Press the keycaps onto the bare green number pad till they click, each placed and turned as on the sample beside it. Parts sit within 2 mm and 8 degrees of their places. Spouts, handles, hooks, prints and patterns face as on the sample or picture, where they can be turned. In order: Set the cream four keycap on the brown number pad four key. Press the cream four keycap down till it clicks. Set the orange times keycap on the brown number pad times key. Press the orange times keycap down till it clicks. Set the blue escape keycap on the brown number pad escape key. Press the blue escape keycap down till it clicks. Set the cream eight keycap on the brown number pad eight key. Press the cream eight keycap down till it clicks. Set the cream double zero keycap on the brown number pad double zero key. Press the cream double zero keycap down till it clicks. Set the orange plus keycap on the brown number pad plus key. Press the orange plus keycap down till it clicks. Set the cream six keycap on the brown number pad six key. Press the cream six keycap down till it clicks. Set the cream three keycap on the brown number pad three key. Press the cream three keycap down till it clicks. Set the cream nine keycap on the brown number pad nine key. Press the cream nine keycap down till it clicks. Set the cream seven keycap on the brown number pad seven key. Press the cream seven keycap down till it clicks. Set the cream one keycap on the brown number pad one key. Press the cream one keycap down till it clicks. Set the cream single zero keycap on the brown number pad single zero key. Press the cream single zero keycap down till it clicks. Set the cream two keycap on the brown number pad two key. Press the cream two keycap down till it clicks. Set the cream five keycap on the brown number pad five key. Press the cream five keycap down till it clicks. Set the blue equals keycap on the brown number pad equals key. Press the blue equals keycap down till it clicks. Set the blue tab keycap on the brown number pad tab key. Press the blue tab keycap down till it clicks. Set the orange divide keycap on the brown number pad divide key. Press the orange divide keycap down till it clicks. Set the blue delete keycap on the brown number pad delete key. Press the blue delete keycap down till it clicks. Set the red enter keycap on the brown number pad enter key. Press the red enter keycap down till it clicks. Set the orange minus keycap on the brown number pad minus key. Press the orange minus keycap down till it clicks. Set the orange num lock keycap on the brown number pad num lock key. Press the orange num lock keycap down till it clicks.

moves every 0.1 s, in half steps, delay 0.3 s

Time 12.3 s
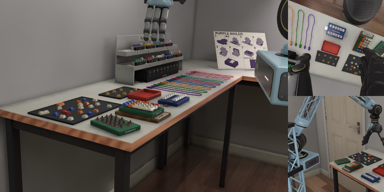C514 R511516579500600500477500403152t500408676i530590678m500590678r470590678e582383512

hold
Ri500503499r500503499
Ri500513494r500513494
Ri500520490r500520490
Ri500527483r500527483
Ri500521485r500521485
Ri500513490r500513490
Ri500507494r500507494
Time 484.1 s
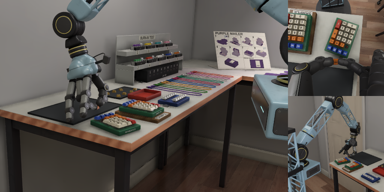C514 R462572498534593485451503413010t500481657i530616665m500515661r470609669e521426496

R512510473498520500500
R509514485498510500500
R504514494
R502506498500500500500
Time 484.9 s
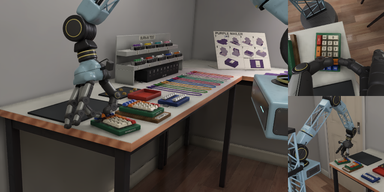C514 R467575487529593477431504428010t500481657i530616665m500515661r470609669e523424494

hold
hold
R502506500493506509500
R502512500485510515500
R504512504487508513500
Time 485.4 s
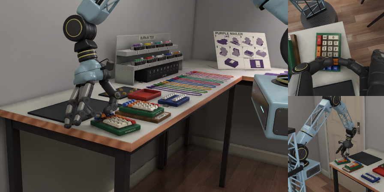C514 R467575487529593477431504428010t500481657i530614666m500515661r470610668e523424494

R502510500
hold
R500504500
hold
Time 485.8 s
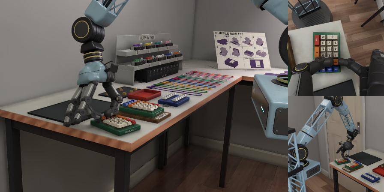C514 R468577487521593469428494431010t500481657i530613666m500515661r470610668e526423500

hold
hold
hold
hold
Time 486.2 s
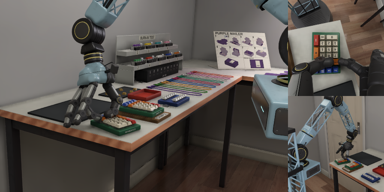C514 R468577487521593469428494431010t500482657i530613666m500516661r470610668e526424500

R498498500
R498494500
R498490502
R500488502
R498490504
R496494504
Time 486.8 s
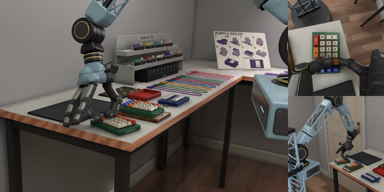C514 R468577487521593469428493431010t500482657i530613666m500515661r470610668e526424500

hold
hold
hold
hold
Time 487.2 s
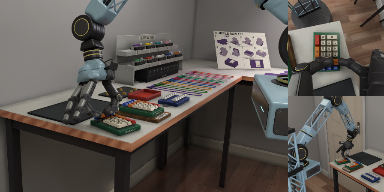C514 R467575488521593469428493431010t500482657i530613666m500515661r470610668e527423500

R500498500
hold
Rm500496497
hold
hold
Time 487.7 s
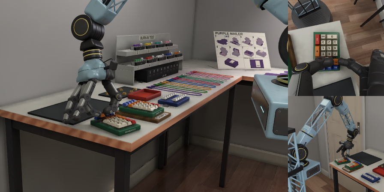C514 R467574488521593469428493431010t500482657i530613666m500515661r470610668e527423500

R504506498
R506512496
R504514498
R500510500
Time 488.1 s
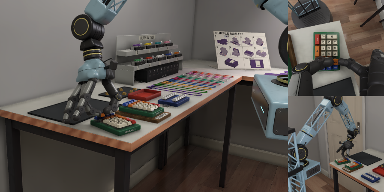C514 R467575488521593469428493431010t500481657i530613666m500515660r470610668e527423500

R500506500
R500504500
hold
R500502500498500500500
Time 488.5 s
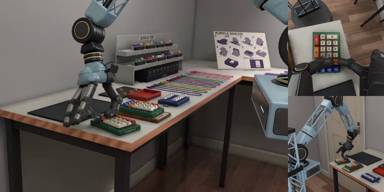C514 R468577487521593469428493431010t500481657i530613666m500515660r470610668e526424500

hold
hold
hold
R500498500
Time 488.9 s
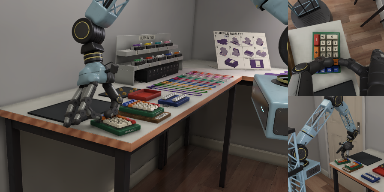C514 R468577487521592468428493431011t500482657i530613666m500516660r470610668e526424501

R500494500
R500490500
R498486500
R496490502
R496494504
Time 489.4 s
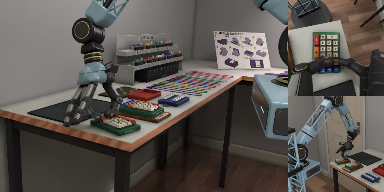C514 R468576488521592468428493431011t500482657i530613666m500515660r470610668e527423501

R498498504
hold
hold
hold
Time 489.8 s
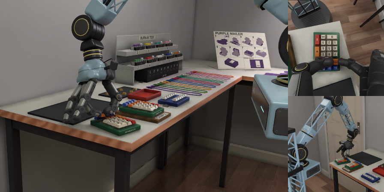C514 R467575488521592468428493431011t500481657i530613666m500515660r470610668e527423501

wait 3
R502506496504496496500
R506512494508494493500
R503514492
R504510498504498498500
R502506502
